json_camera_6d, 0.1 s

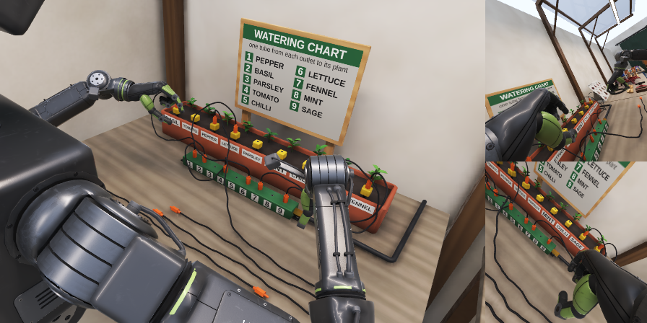R 144 126 755, -14 81 57, 41 -47 78, 26, tips 16 18 106, 16 75 108, 6 44 75, -10 40 66, -21 39 60. L -190 -131 911, 66 72 20, -74 59 32, 20, tips 15 -22 124, 16 -71 125, 6 -43 74, -10 -40 66, -21 -39 60. Base. Camera 664, 8 -83 -56
{"right": {"position": [0.144, 0.126, 0.755], "rotation": [-0.899, -0.346, 0.269, 0.414, -0.470, 0.780], "gripper": 0.026, "thumb": [0.016, 0.018, 0.106], "index": [0.016, 0.075, 0.108], "middle": [0.006, 0.044, 0.075], "ring": [-0.010, 0.040, 0.066], "little": [-0.021, 0.039, 0.060]}, "left": {"position": [-0.190, -0.131, 0.911], "rotation": [-0.109, 0.357, -0.928, -0.741, 0.593, 0.315], "gripper": 0.020, "thumb": [0.015, -0.022, 0.124], "index": [0.016, -0.071, 0.125], "middle": [0.006, -0.043, 0.074], "ring": [-0.010, -0.040, 0.066], "little": [-0.021, -0.039, 0.060]}, "base": [0.000, 0.000, 0.000]}

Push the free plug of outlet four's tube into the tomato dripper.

{"right": {"position": [0.164, 0.171, 0.730], "rotation": [-0.884, -0.341, 0.320, 0.453, -0.457, 0.765], "gripper": 0.026, "thumb": [0.016, 0.018, 0.106], "index": [0.016, 0.075, 0.108], "middle": [0.006, 0.043, 0.074], "ring": [-0.010, 0.040, 0.066], "little": [-0.021, 0.039, 0.060]}, "left": {"position": [-0.187, -0.131, 0.909], "rotation": [-0.120, 0.365, -0.923, -0.731, 0.597, 0.331], "gripper": 0.022, "thumb": [0.015, -0.020, 0.125], "index": [0.016, -0.073, 0.126], "middle": [0.007, -0.043, 0.074], "ring": [-0.010, -0.040, 0.065], "little": [-0.021, -0.039, 0.060]}, "base": [0.000, 0.000, 0.000]}
